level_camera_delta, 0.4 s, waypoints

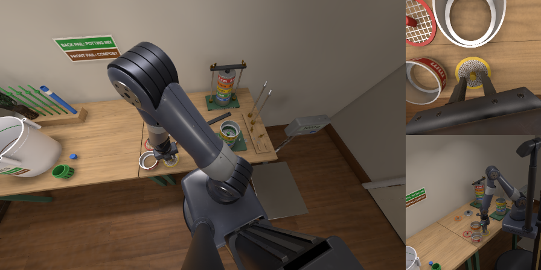R -182 720 260, 0 100 0, 93 0 38, 34. Base. Head -23 61. Camera 1555, 0 87 49, 100 0 0

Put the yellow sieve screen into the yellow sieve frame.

R500514500500500500473
